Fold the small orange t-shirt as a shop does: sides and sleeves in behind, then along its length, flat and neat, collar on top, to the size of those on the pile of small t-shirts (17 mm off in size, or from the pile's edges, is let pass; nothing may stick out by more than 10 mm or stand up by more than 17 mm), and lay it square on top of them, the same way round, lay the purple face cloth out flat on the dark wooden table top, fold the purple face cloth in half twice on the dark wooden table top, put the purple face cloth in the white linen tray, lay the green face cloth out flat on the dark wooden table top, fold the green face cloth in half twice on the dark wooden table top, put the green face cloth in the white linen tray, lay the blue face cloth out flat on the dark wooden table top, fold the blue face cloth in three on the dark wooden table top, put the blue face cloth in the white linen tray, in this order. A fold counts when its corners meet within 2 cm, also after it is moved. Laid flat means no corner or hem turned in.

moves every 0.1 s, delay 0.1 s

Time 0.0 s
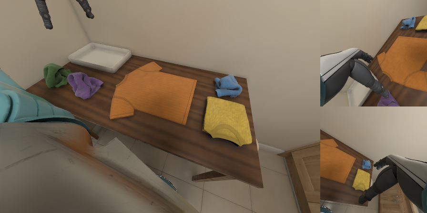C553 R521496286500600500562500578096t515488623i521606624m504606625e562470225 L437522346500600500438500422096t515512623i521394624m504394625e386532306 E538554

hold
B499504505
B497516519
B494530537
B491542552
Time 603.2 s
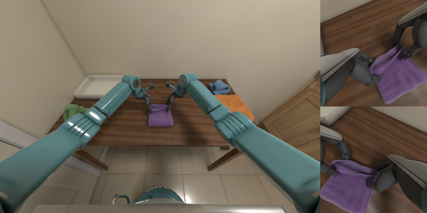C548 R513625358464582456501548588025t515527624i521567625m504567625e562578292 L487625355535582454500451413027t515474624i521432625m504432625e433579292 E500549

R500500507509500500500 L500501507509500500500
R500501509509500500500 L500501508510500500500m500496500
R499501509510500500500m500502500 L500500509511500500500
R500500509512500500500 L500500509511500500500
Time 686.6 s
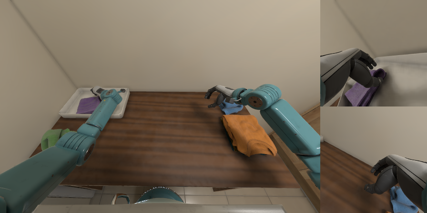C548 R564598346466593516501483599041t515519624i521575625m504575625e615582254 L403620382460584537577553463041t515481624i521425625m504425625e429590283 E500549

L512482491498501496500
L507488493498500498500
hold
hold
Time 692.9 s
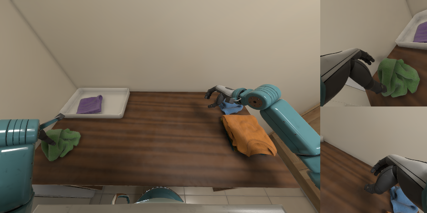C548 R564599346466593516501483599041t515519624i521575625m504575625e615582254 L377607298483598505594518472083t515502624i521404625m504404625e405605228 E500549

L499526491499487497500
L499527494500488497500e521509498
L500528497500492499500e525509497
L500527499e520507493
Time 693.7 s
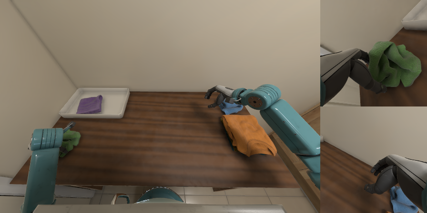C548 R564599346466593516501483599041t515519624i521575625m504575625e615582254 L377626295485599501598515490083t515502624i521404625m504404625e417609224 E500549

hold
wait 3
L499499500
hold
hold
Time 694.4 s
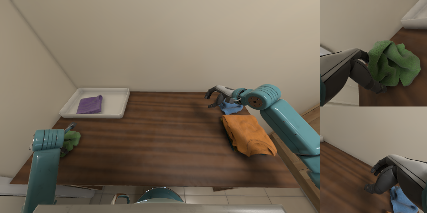C548 R564599346466593516501483599041t515519624i521575625m504575625e615582254 L376626295485599501598515490083t515502624i521404625m504404625e416609224 E500549

hold
Lt500498500i500501500
Lt500492501i500504501m500502500
Lt500497500i500503500
Lt500495500i500503500
Lt500489500i500507500m501504500
Lt500498500i500501500m500501500
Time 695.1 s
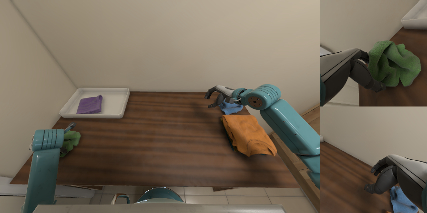C548 R564599346466593516501483599041t515519624i521575625m504575625e615582254 L376626295485599501598515490074t515496624i521408626m504406625e416609224 E500549

L500499500t500494500i500504500m500504500
Lt500504500i500501500m500504500
Lt500499500i500504500m500505500
Li500504500m500505500
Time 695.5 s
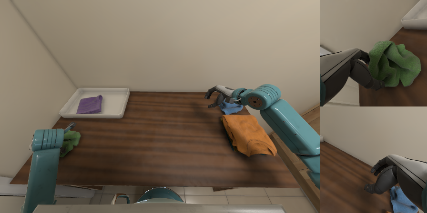C548 R564599346466593516501483599041t515519624i521575625m504575625e615582254 L376626295485599501598515490066t515492625i521412626m504410625e416609224 E500549

Lt500498500i500501500m500501500
Lt500489500i500506500m500503500
Lt500499500i500501500m500501500
Lt500492500i500506500m500504500
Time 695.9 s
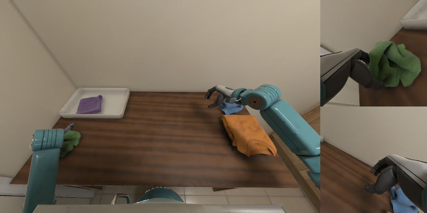C548 R564599346466593516501483599041t515519624i521575625m504575625e615582254 L376626295485599501598515490056t515486625i521417626m504414625e416609224 E500549

Lt501486498i500511499m500508499
L500499500t501481497i499514498m500509499
Lt501483496i499513498m500510499
L500499500t500491498i500508499m500508500
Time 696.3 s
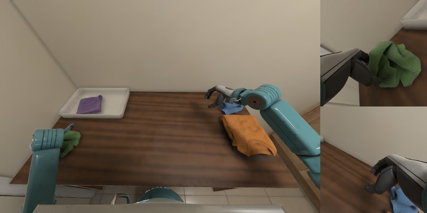C548 R564599346466593516501483599041t515519624i521575625m504575625e615582254 L376626295485599501598515490036t516474623i521427625m504421624e416609224 E500549

Lt500497500i500505500m500506500
Lt500501501i500502500m500504500
Lt500499501i500503500m500504500
L500499500t500495499i500505499m500505499
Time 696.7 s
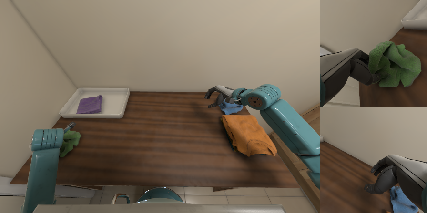C548 R564599346466593516501483599041t515519624i521575625m504575625e615582254 L376626295485599501598515490020t516467622i521435624m504430624e416609224 E500549

Lt500493498i500506499m500505499
Lt501489497i500508498m500506499
Lt501490497i500508498
L500499500t501490497i500508498m500504500
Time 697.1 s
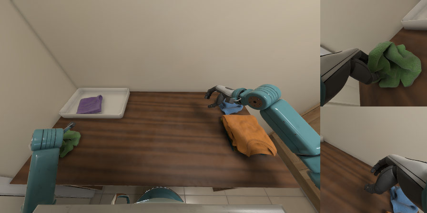C548 R564599346466593516501483599041t515519624i521575625m504575625e615582254 L376625295485599501598515490011t516463622i521438624m504436623e416609224 E500549

Lt501490497i500509498m500503500
Lm500503500
Lt501489496i499510497m500503499
L500499500t501488496m500503499
Li499511497
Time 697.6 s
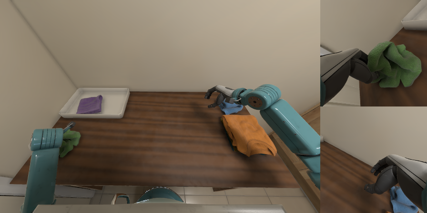C548 R564599346466593516501483599041t515519624i521575625m504575625e615582254 L376625295485599501598515491007t516462622i521439624m504440623e416609224 E500549

hold
Lt501488496m500502500
Lt501487495i500511496
Li500512496m500503499
Lt501486495
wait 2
L501497502500504499500
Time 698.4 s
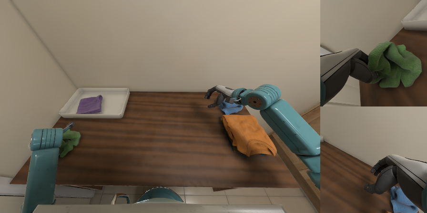C548 R564599346466593516501483599041t515519624i521575625m504575625e615582254 L376625295485599501598515491006t516461623i521440625m504442623e416609224 E500549

L501492504500507499500
L501487505500511500500
L501484507500515500500
L501483508500516500500
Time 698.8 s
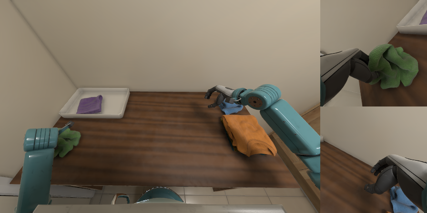C548 R564599346466593516501483599041t515519624i521575625m504575625e615582254 L377620297486599503596514476006t517461623i521440625m504442623e413608224 E500549

L502483509500516499500
L503482509500516499500
L503481509500516500500
L503482509500517500500e483492499
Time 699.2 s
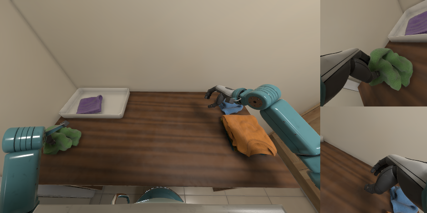C548 R564599346466593516501483599041t515519624i521575625m504575625e615582254 L378613301488599506588514454005t517461623i521440625m504442623e407605224 E500549

L503482510501517500500m501503500
L504482510501516500500
L505481510501516500500
L506481511501516500500t500486495i499513496
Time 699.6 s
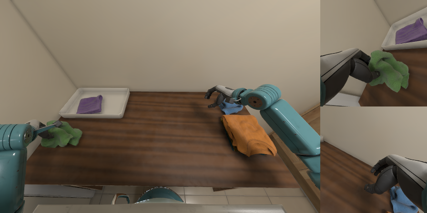C548 R564599346466593516501483599041t515519624i521575625m504575625e615582254 L380605305489599510575514435005t518461623i521440625m505443624e401602224 E500549

L507481511500516500500
L508481511500516500500m500503499
L508480511501516500500t499485494i500513495
L509480512501516500500
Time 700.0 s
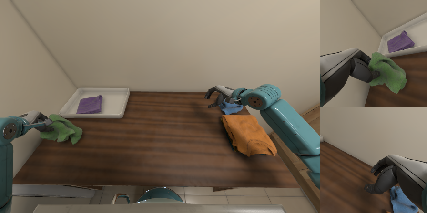C548 R564599346466593516501483599041t515519624i521575625m504575625e615582254 L383597310492599512558515420005t518461623i521440625m505444624e396599228 E500549

L510481512501516501500i500514495
L511481511501516501500
L512481511501516500500
L512480511500516500500
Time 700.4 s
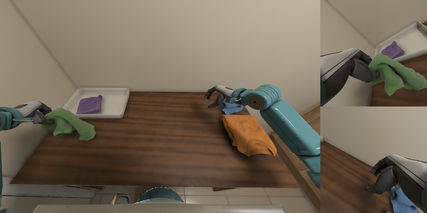C548 R564598346466593516501483599041t515519624i521575625m504575625e615582254 L388589315494599515538517409004t518461623i522440625m505444624e391595234 E500549

L512481511500516500500
L514481510501516500500
L515480510501516500500
L517479510502516500500
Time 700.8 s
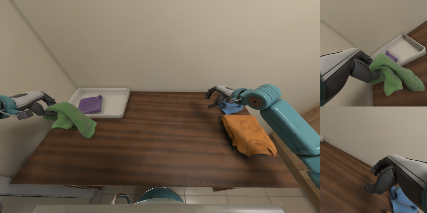C548 R564598346466593516501483599041t515519624i521575625m504575625e615582254 L394581319497599517516517403004t518461623i522440625m505444624e386590240 E500549

L520478510502517499500
L524478509502517499500m500503499
L527477509502516499500
L531476509502516499500
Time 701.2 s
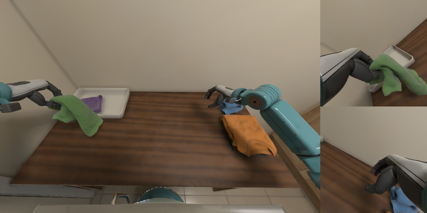C548 R564598346466593516501483599041t515519624i521575625m504575625e615582254 L404571323502598520492520402004t518461623i522440625m505444624e383584248 E500549

L533476509502516499500
L534478509502516499500
L535480509503516499500
L537481509503516499500
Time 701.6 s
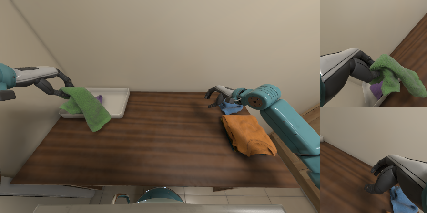C548 R564599346466593516501483599041t515519624i521575625m504575625e615582254 L418562327508597521470523407004t518460623i522440625m505444624e383578259 E500549

L537483508502516499500
L536486508502515499500e513493528
L536489508502514499500
L537491507502511499500
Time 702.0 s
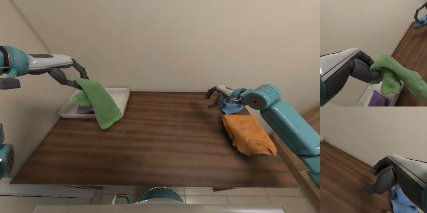C548 R564598346466593516501483599041t515519624i521575625m504575625e615582254 L434556330513597522451525416003t518460623i522440625m505444624e388574270 E500549

L537492507503509498500
L537493506503508498500
L538494506502508498500
L539495507502508498500
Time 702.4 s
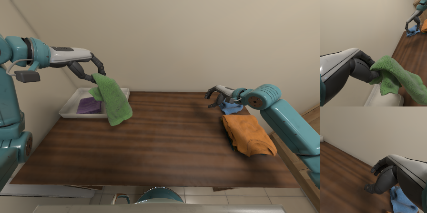C548 R564598346466593516501483599041t515519624i521575625m504575625e615582254 L450553333517596523442529424003t518460623i522440625m505444624e395573279 E500549

L540495507502507498500
L541496506502507498500e526500519
L540497505502507498500e526501517
L533498504502507498500e521501512
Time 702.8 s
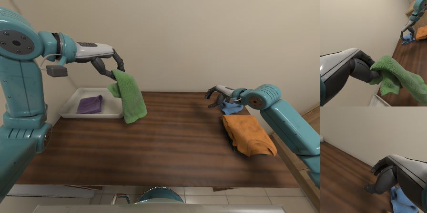C548 R564598346466593516501483599041t515519624i521575625m504575625e615582254 L467551335522595523435532431003t518460623i522440625m505444624e405572287 E500549

L524499503502505499500
L512499501
L504500500
hold
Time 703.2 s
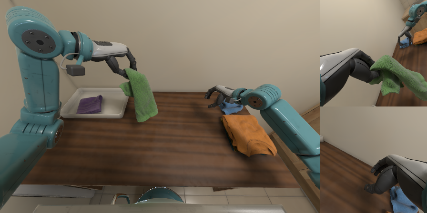C548 R564598346466593516501483599041t515519624i521575625m504575625e615582254 L473551336524594524433534434003t518460623i522440625m505444624e409572289 E500549

hold
hold
hold
hold
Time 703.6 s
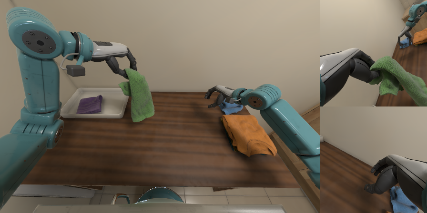C548 R564598346466593516501483599041t515519624i521575625m504575625e615582254 L473551336524594524433534434003t518460623i522440625m505444624e409572289 E500549

hold
hold
hold
hold
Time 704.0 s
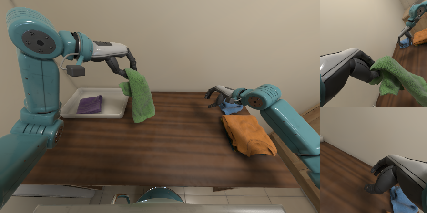C548 R564598346466593516501483599041t515519624i521575625m504575625e615582254 L473551336524594524433534434003t518460623i522440625m505444624e409572289 E500549

hold
hold
hold
hold
